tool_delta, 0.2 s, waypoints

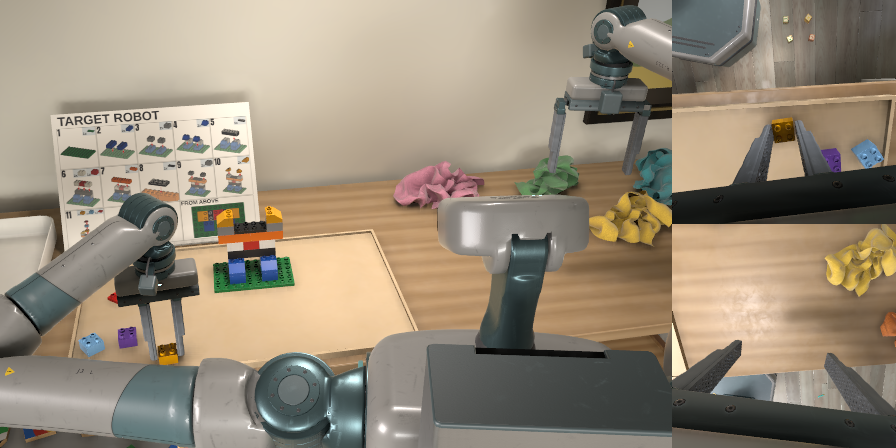R 481 599 1204, 0 100 0, 100 0 -4, 128. L -286 827 945, 0 100 -1, -96 -1 -27, 34. Base. Camera 859, 0 52 86, 100 -1 0

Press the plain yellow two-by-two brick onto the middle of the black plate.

R500500500500500500500 L500499505500500500497 B500500500
